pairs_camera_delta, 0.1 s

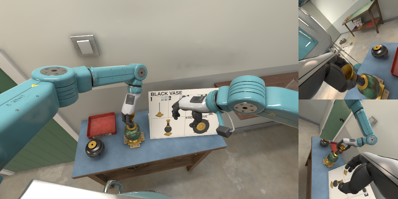R 130 76 476, 0 65 76, -77 -48 41, 45, tips 15 16 124, 24 77 125, 7 77 125. L -91 88 613, -1 66 75, 22 -73 64, 25, tips 15 -27 124, 24 -67 126, 6 -66 125. Base. Camera 1494, 0 -66 -76

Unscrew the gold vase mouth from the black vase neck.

R: position x=+0 y=+0 z=+0 grip=+1 thumb thumb_x=+0 thumb_y=-1 thumb_z=+0 index index_x=+0 index_y=+0 index_z=+0 middle middle_x=+0 middle_y=-1 middle_z=+0 | L: position x=-1 y=+0 z=+0 rotation rx=+0.5 ry=-15.6 rz=-18.1 grip=-15 thumb thumb_x=+4 thumb_y=-32 thumb_z=-13 index index_x=-3 index_y=+19 index_z=-7 middle middle_x=-1 middle_y=+18 middle_z=-8 | base forward=+0 left=+0 turn_left=+0.0
